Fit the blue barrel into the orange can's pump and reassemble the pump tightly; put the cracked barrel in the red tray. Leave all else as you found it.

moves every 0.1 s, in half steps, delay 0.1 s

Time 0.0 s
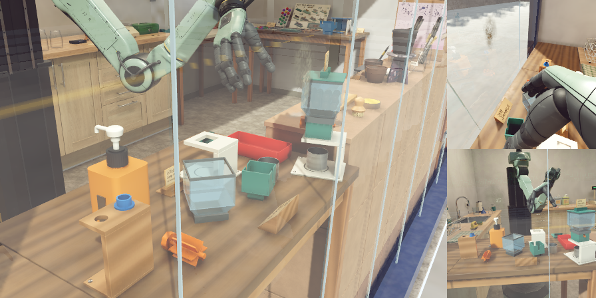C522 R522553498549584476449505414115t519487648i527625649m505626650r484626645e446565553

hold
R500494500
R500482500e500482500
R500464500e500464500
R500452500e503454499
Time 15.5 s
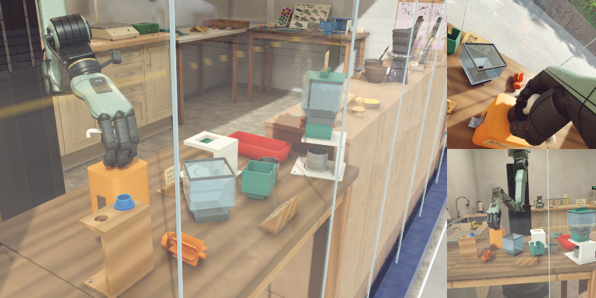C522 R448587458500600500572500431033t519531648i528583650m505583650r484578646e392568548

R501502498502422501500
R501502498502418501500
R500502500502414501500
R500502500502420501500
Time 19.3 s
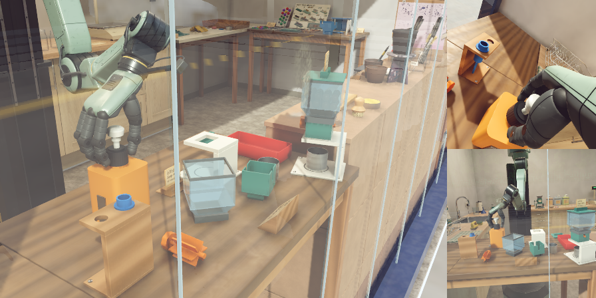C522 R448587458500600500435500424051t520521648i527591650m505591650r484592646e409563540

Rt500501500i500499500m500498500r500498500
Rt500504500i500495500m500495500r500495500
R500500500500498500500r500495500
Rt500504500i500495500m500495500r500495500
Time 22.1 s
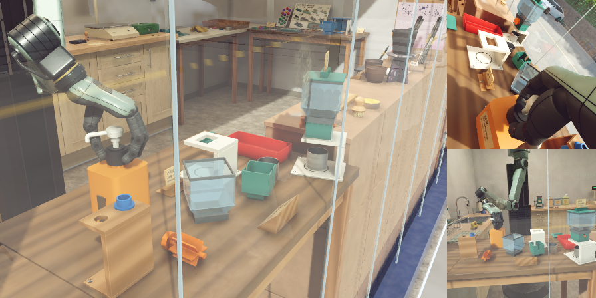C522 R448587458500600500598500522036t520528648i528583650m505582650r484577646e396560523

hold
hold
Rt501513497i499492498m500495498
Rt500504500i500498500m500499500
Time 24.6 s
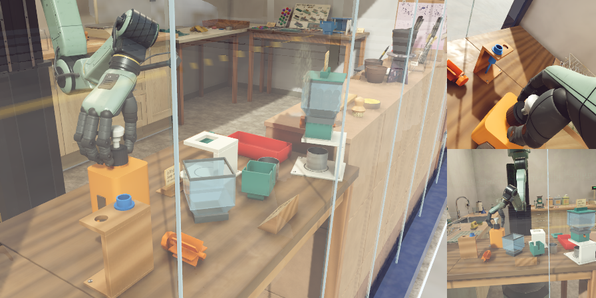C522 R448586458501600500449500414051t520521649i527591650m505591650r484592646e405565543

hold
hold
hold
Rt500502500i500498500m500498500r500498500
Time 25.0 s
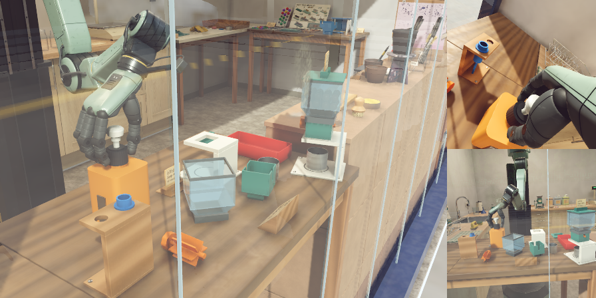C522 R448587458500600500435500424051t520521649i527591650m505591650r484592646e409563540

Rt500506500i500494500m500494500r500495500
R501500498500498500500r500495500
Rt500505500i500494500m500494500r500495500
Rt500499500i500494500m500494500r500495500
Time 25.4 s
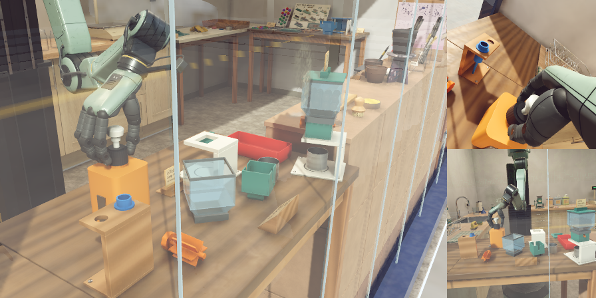C522 R448587458500600500436500423042t520525649i527586650m505586650r484588646e409563540

R499500502500498500500i500499500m500494500r500495500
Rm500494500r500495500
R502500501500494500500t500505499i500496499m500499499r500493500
R502500501500472500500t501512498i500491498m500498498
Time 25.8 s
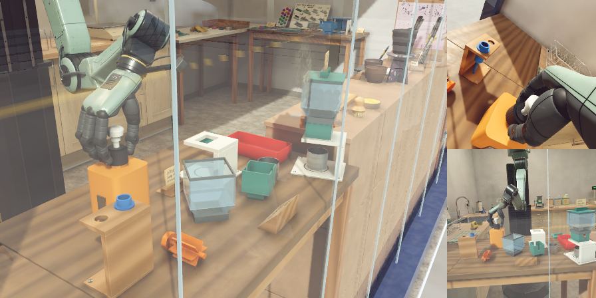C522 R448586457500600500437500422039t520524649i527584650m505581651r484582646e409563541

R501500503501448498500t501519496i500488497m501496497
R501498503501432498500t501519496i500487497m501494498
R501500503500424500500
R501500503498422499500m500493498
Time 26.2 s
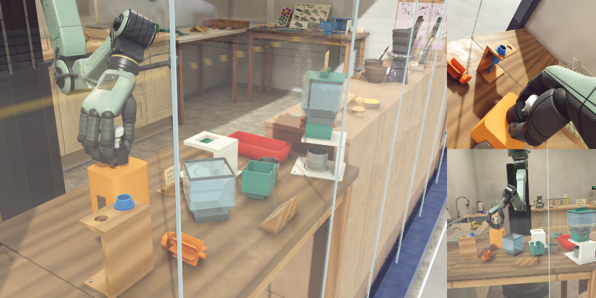C522 R448587458500600501460501408036t520528648i527584650m505582649r484576646e402566545

R501498503498426499500
R499498502500428500500
R499500502501430498500
R499500502501430498500
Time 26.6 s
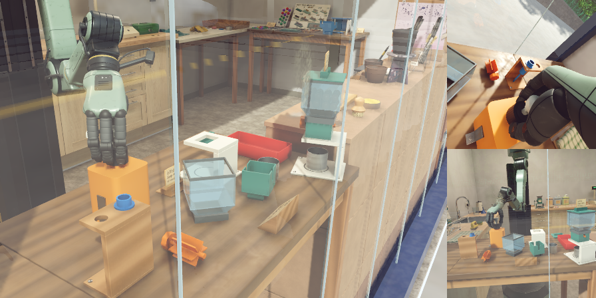C522 R448586458499600500516500401035t520528648i528584650m505581650r484576646e394568550

R499498502500428500500
R499500502500428500500
R499500502501426498500
R499498502501426498500
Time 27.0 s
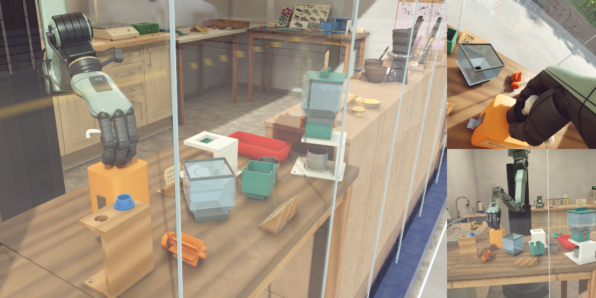C522 R448586458499600500570500429035t520528648i528583650m505581650r484576646e392567546

R499500502502422501500
R499500502502416501500
R499500502501414498500
R499500502501424498500
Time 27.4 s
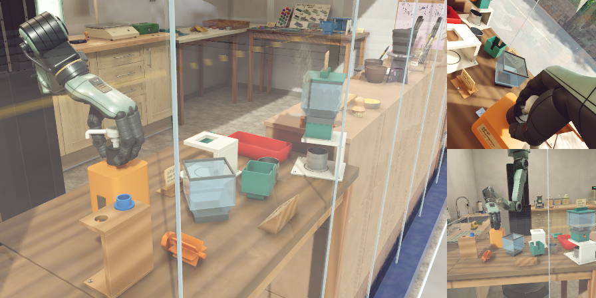C522 R448586458500600500598500481035t519528648i527583650m505581650r484576646e394564534

R500498500502438501500
R500498500502466501500
R499500502500490500500
hold
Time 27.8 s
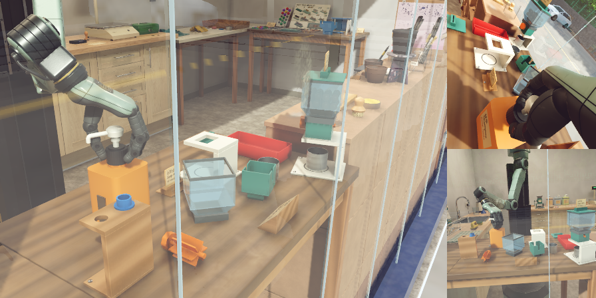C522 R448586458500600501597500526035t520528648i528583650m505581650r484576646e397559522

hold
Rt502512498i499491498m501496499
Rt501504500i500497500m500499500
R499500502500502500500t500499500i500501500m500501500
R499500502500506500500r500501500
R500500500500528500500t500499500i500501500m500501500r500502500
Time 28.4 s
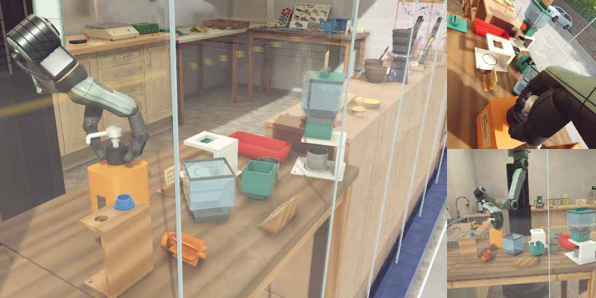C522 R448586458500600500597500526037t519527649i527584650m505582650r484576646e397559522

R500500500500554500500i500501500
R501500503500572500500t501497500i500503500m500503500r500504500
R501500503499582502500t501494500i500506500m500509500r500509500
R502498501499582502500t500495500r500512500
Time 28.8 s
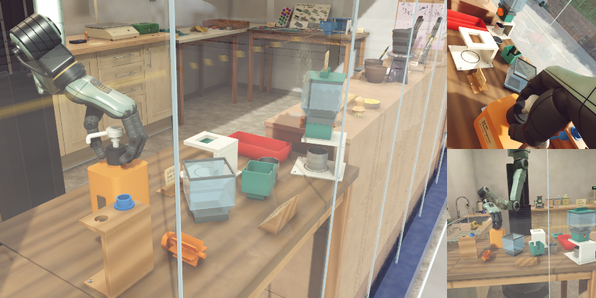C522 R448586458500600501600500490041t519525649i527586650m505584650r484579646e394563531

R501498498498580499500t500498500m500505500r500511500
R501500498498578499500r500506500
R500500500497574501500
R501500498497572501500
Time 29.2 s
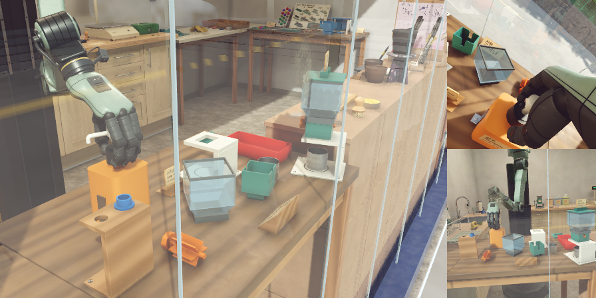C522 R448586458500600501576501435052t520521649i527591650m505592650r484591646e393567545

R503500499500572500500
R502500501500572500500
R500500500499570502500
R501500498499570502500
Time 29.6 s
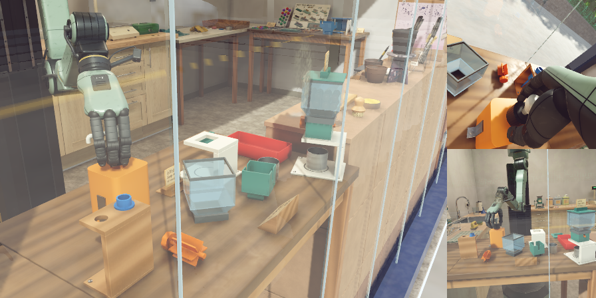C522 R448586458501600501530501405051t520521649i527591650m505592650r484592646e394568550

R501500498499574502500
R503500499499576502500
R503500499502576501500
R501498498502572501500
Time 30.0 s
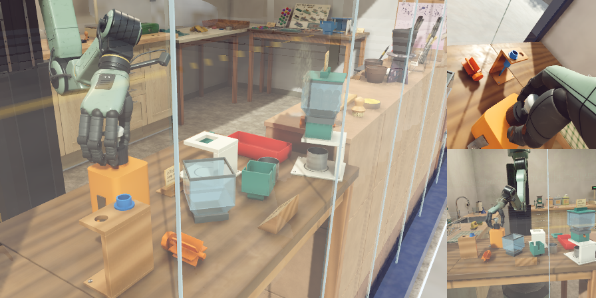C522 R448586458501600500475500403051t520521649i527591650m505592650r484592646e400567547

R501498498501562503500
R502500501501536503500
R500500500502512501500
hold
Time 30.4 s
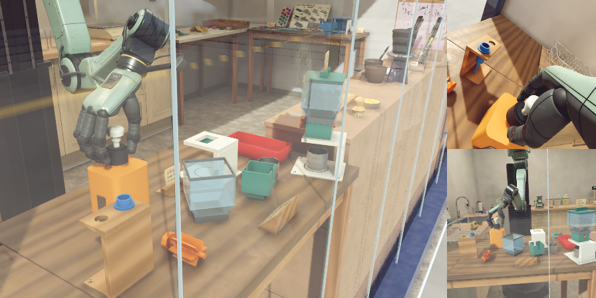C522 R448586458500600500436500423051t520521649i527591650m505592650r484592646e409563541

R500498500500500500500
hold
hold
Rt500502500i500497500m501497500r500498500
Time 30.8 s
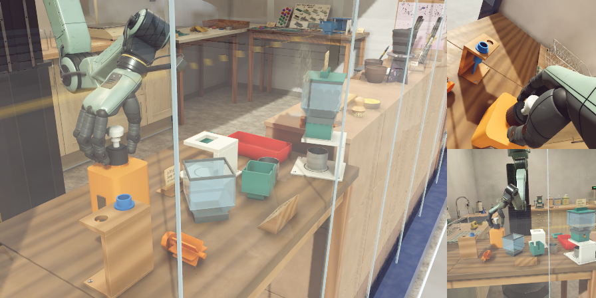C522 R448586458500600500436500423051t520521649i527591650m505592650r484592646e409563540

Rt500506500i500494500m501494500r500495500
R499500502500498500500i500493500r500495500
Ri500493500m500494500r500495500
R500500500t500504500i500493500m500494500r500495500
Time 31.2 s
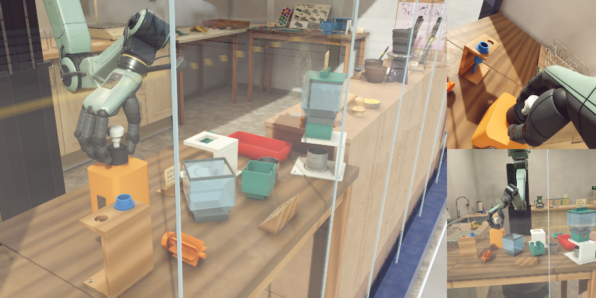C522 R448586458500600500436500423042t520525649i527586650m505587650r484588646e409563540

R500500500500498500500t500499500i500498499m500494499r500495500
Rm500494500r500495500
R502500501500494500500t500504499i500494498m500499499r500493500
R502500501500472500500t500512498i499489498m500498499r500494500
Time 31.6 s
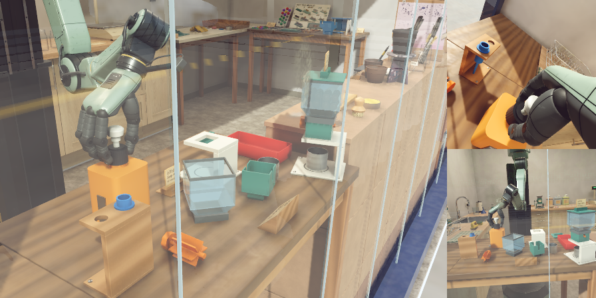C522 R448586458500600500437500422039t520525649i528585650m505581650r484582646e409563541

R502500501500448500500t501519496i499486497m500495497
R501500503500432500500t502519496i499486497m500494498
R501500503500424500500
R499500502501424498500t501518496
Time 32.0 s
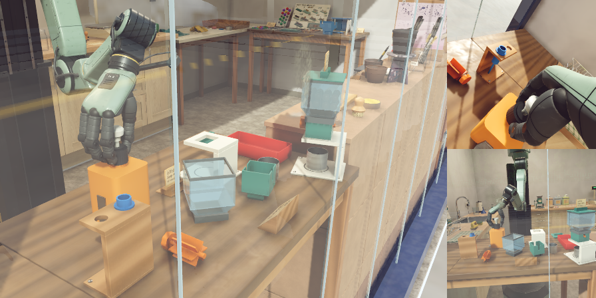C522 R448586458500600500467500406035t520528648i527583650m505581650r484576646e402566545

R499500502501426498500
R499500502498428499500
R499500502498428499500
R499500502501430498500
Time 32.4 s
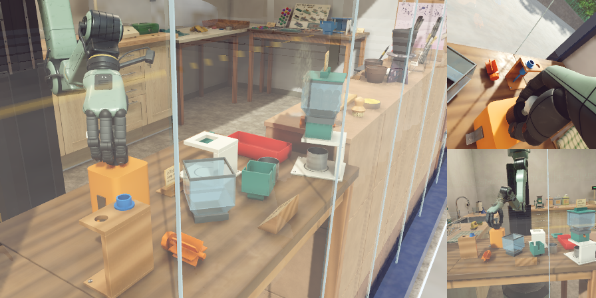C522 R448586458500600500523500403035t520528648i527583650m505581650r484576646e395568550

R499500502501430498500
R499500502500428500500
R499500502500426500500
R499500502503426499500
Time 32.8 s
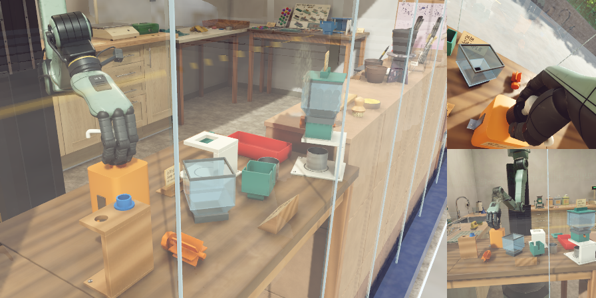C522 R448586458500600500565500424035t520528648i527583650m505581650r484576646e392567546

R499500502502422501500
R497500501500416500500
R497500501500414500500
R498500499502424501500
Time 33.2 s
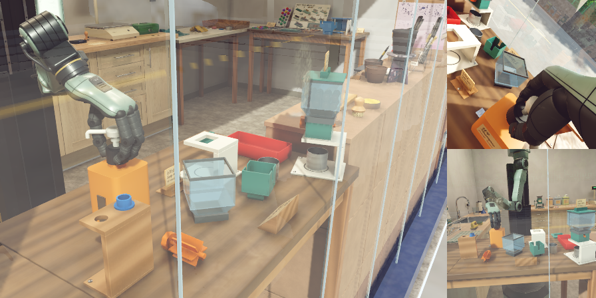C522 R448586458500600500598500481035t519528648i527583650m505581650r484576646e394564534

R498500499502440501500
R500500500502466501500
hold
R500500500500498500500
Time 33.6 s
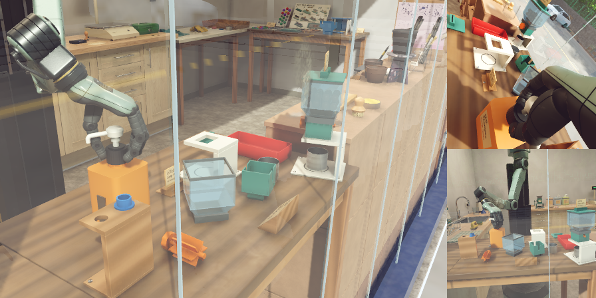C522 R448586458500600500597500526035t520528648i527583650m505581650r484576646e397559522

hold
hold
Rt500513498i500490498m501496499
R499500502500502500500t500504500i500497500m500499500
Rt500499500i500501500m500501500
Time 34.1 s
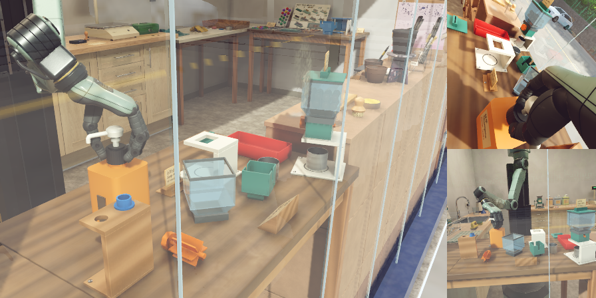C522 R448586458500600500596500526035t520528648i527583650m505581650r484576646e397559522

R500500500500506500500r500501500
R500502500500528500500t500499500i500501500m500501500r500502500
R500502500500554500500m500501500
R499500502499572502500t501497500i500503500m500503500r500504500
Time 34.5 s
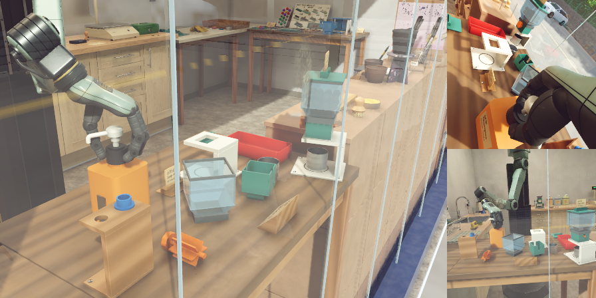C522 R448586458500600500599500517039t519526649i528585650m505583650r484577646e396560524

R501498503499580502500t501493499i499507499m500509499r500509500
R502498501500582500500t500494499i499507499m500509499r500512500
R501500498498580499500t500498500i500504500m500505500r500511500
R501500498498576499500
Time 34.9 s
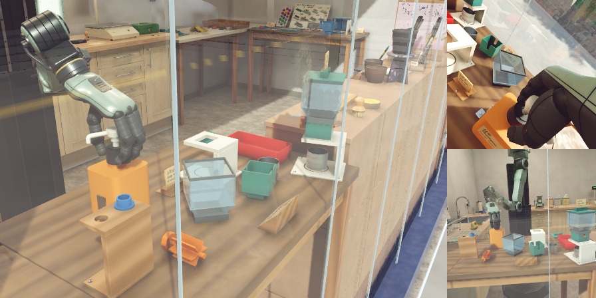C522 R448586458499600501594501467049t520521648i527590650m505589650r484583646e393565538

R502500501497574501500i500499500
R502500501499572502500i500499500
R502500501500572500500
R501500498499572502500m501500500
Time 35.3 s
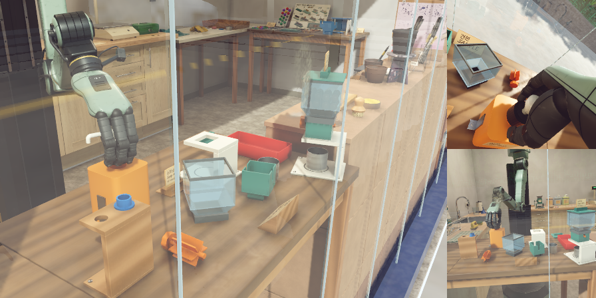C522 R448586458500600501556501417052t520521649i527591650m505592650r484592646e393568548

R501500498499572502500
R501500498499570502500
R500500500499574502500
R502500501500578500500
